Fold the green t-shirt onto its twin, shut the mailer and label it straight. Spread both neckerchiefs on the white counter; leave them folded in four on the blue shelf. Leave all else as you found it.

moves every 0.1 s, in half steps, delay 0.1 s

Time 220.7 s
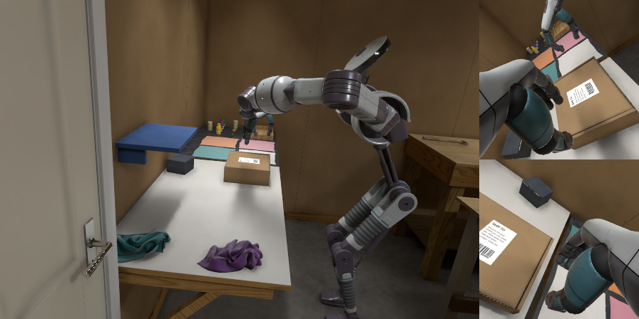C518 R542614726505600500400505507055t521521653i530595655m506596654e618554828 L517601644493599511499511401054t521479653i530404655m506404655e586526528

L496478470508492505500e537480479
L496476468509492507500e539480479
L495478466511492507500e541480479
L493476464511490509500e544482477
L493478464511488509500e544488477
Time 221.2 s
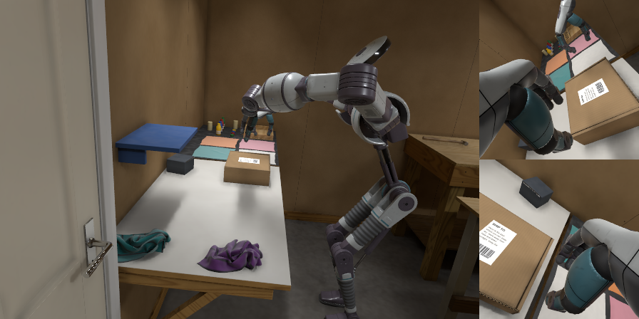C518 R542614726505600500400505507055t521521653i530595655m506596654e618553828 L516595636486597519506520402055t521479653i530404655m506404655e596520523

L493476464511488509500e544490477
L493474460513488509500e546490476
L493474458513486509500e548490476
L493478458513484509500e548496476
L493478458513484509500e549496478
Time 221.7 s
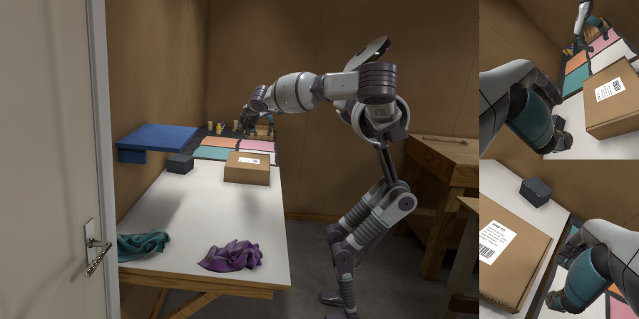C518 R542614726505600500400505507055t521521653i530595655m506596654e618553828 L513588626475593527515531406055t521479653i530404655m506404655e608518516

L493478456513484509500e550502476
L493478454511482511500e550506476
L493482454511482511500e550508476
L492482452513482509500e548508478
L492486452513480509500e547514478
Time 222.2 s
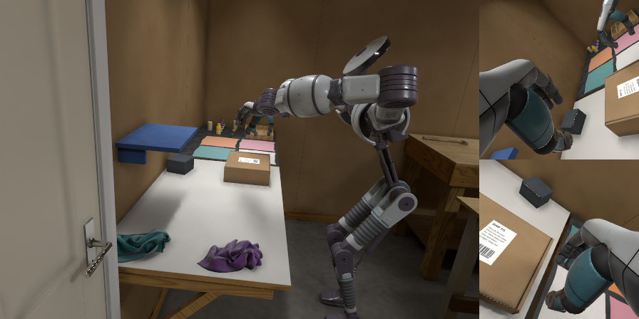C518 R542614726505600500400505507055t521521653i530595655m506596654e618553828 L511582615462587533526544414055t521479653i530404655m506404655e622519509

L495488454513478509500e548518478
L497492454511480507500e547522478
L497494454511480507500e543522481
L497498456511478507500e541526481
L497504458510478505500e539530481
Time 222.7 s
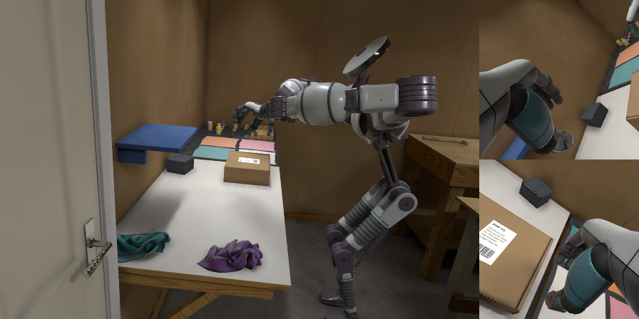C518 R542614726505600500400505507055t521521653i530595655m506596654e618554828 L509579603450580534538555426055t521479653i530404655m506404655e634524504

L497508460510480503500e533534483
L499510464510480501500e533534483
L502516468508480501500e529536486
L502520472508480499500e527538486
L504524476508482497500
